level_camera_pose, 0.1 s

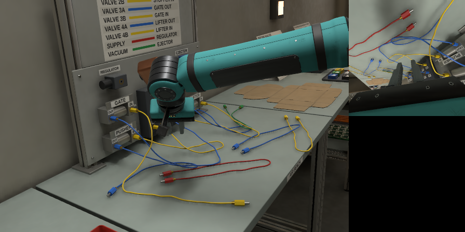R -20 329 880, 3 78 62, -100 -1 6, 23. Camera 472, -2 31 95, 100 7 0
R495582470503578562400499506023

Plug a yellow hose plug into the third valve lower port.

R505588457526578557409500541023
